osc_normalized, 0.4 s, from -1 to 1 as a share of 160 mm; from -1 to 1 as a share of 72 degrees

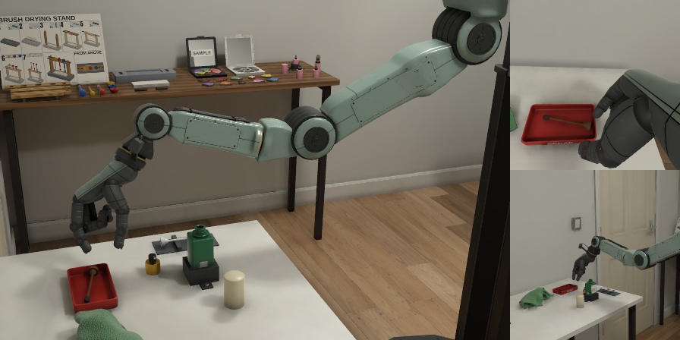R 871 190 74, -9 44 -89, 97 -15 -17, 28, tips 19 24 148, 20 88 149, 8 52 85, -13 50 75. Camera 720 1358 685, -12 -92 -37, -99 12 2

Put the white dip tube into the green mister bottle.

[-0.227, -0.180, 0.053, -0.191, 0.129, -0.236, 0.31, 0.001, -0.030, 0.000, 0.004, 0.023, -0.001, -0.006, -0.002, 0.007, -0.001, -0.010, 0.018]
